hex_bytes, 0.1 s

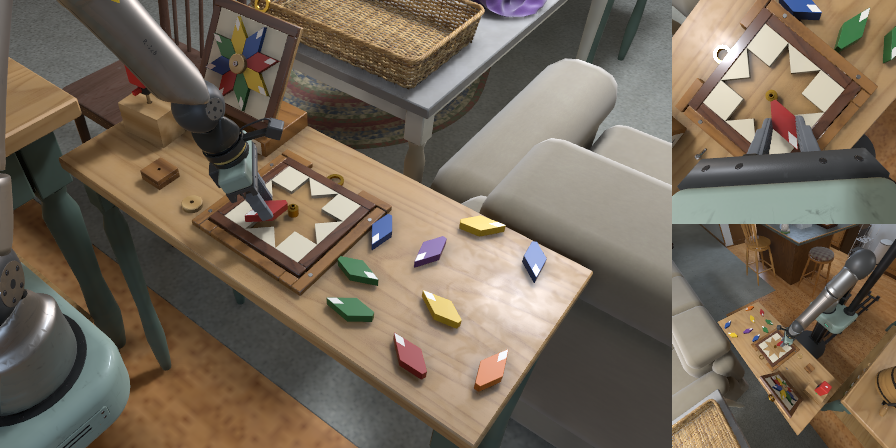R -120 754 770, 35 93 4, 10 1 -99, 33. Base. Camera 809, 0 72 69, 100 0 0

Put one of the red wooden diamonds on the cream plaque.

7F18018197F88557FCFFF800800800
